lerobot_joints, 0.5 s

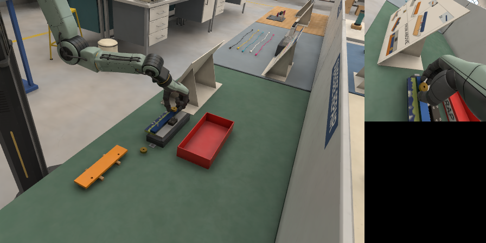R joints 40 12 86 27 -72 -48, 554 -266 76, 0 1 -100, 100 9 0, 30, tips 20 31 149, 31 81 150, 8 80 150, -13 49 76. Torso joints 825. Base. Camera 118 -1179 712, 38 72 -57, 91 -41 10
{"j1.pos": 40.0, "j2.pos": 11.7, "j3.pos": 85.6, "j4.pos": 26.9, "j5.pos": -71.7, "j6.pos": -47.6, "grip.pos": 26, "thumb_x.pos": 19.8, "thumb_y.pos": 31.3, "thumb_z.pos": 149.0, "index_x.pos": 31.1, "index_y.pos": 80.8, "index_z.pos": 150.4, "middle_x.pos": 8.0, "middle_y.pos": 80.4, "middle_z.pos": 150.0, "ring_x.pos": -13.3, "ring_y.pos": 49.4, "ring_z.pos": 76.1, "t1.pos": 825.4, "forward.pos": 0.0, "left.pos": 0.0, "turn_left.pos": 0.0}

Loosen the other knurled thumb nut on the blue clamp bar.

{"j1.pos": 32.1, "j2.pos": 5.9, "j3.pos": 93.0, "j4.pos": 2.5, "j5.pos": -62.0, "j6.pos": -4.2, "grip.pos": 26, "thumb_x.pos": 19.6, "thumb_y.pos": 31.4, "thumb_z.pos": 149.0, "index_x.pos": 31.1, "index_y.pos": 80.2, "index_z.pos": 150.4, "middle_x.pos": 8.0, "middle_y.pos": 80.5, "middle_z.pos": 150.0, "ring_x.pos": -13.3, "ring_y.pos": 48.8, "ring_z.pos": 79.6, "t1.pos": 825.4, "forward.pos": 0.1, "left.pos": 0.0, "turn_left.pos": 0.0}
